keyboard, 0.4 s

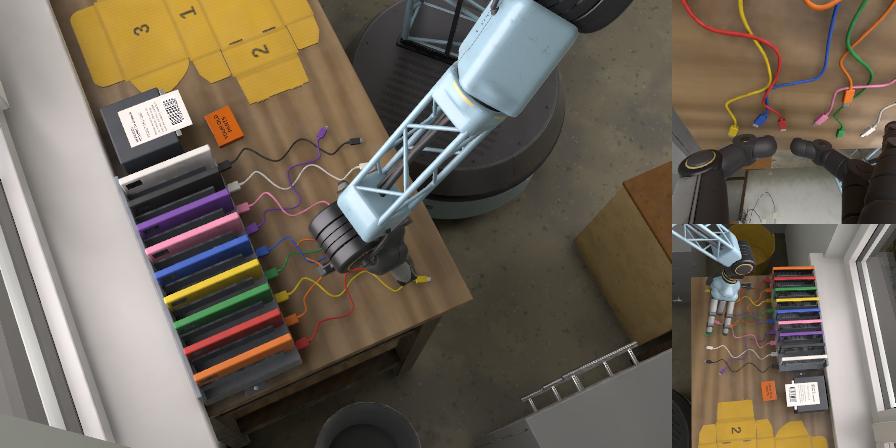R 104 1271 423, 31 91 27, -46 -11 88, 15, tips 0 -21 158, 30 125 157, 0 18 160, -30 125 157. Camera 2052, 0 94 34, 100 0 0

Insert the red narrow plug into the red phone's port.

> d1 f2 w2 i1 q1 l1
